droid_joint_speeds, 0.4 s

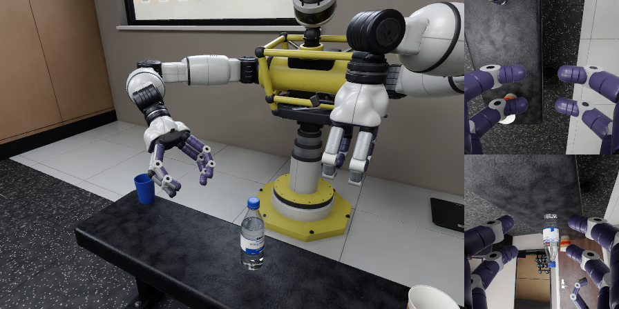R joints 101 48 -93 96 -67 43 60, 864 -144 602, 28 70 -65, -93 37 -1, 90, tips 30 -58 234, 29 58 234, -29 58 234, -29 -58 234. L joints 122 39 -97 89 -74 96 -131, 785 306 710, 3 -1 -100, -100 2 -3, 46, tips 30 36 211, 29 -36 210, -29 -35 210, -29 36 211. Torso joints 213. Camera 1478 376 1070, -78 -46 -43, -50 86 -1

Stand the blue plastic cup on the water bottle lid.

[0.29, 0.04, -0.12, -0.19, -0.01, 0.72, -0.09, 0.55, 0.000, 0.000, 0.000, 0.000, 0.000, 0.000, 0.000, 0.000, 0.000, 0.000, 0.000, 0.000, 0.05, 0.09, -0.05, 0.10, 0.03, -0.02, 0.00, 0.77, 0.000, 0.000, 0.000, 0.000, 0.000, 0.000, 0.000, 0.000, 0.000, 0.000, 0.000, 0.000, 0.003]
